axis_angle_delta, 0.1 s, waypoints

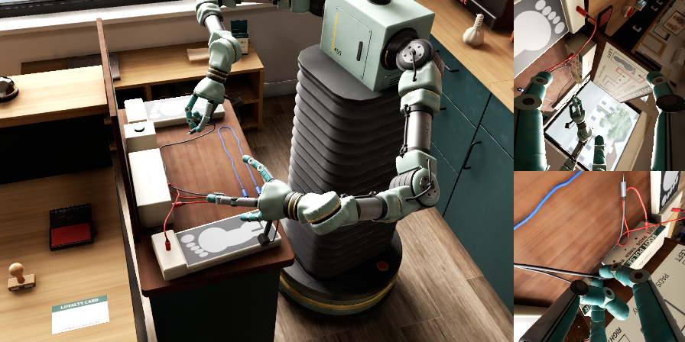R 549 -106 116, 55 27 -79, 79 13 60, 17, tips 0 27 100, 11 2 143, -11 2 143. L 630 285 231, 44 -85 -28, 86 30 42, 142, tips 0 82 147, 71 -41 147, -71 -41 147. Base. Camera 1048 1058 1122, -38 -62 -68, -87 50 3

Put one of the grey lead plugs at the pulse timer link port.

right position: 1.7 -4.7 -3.0; rotation: 0.12 0.08 -0.99 17.9; gripper: 0.3; thumb: 0.0 0.0 0.0; index: -1.4 -0.3 -0.8; middle: 1.4 -0.2 -0.7
left position: 0.0 0.0 0.0; rotation: 0.83 -0.56 0.03 0.2
base: 0.0 0.0 0.0
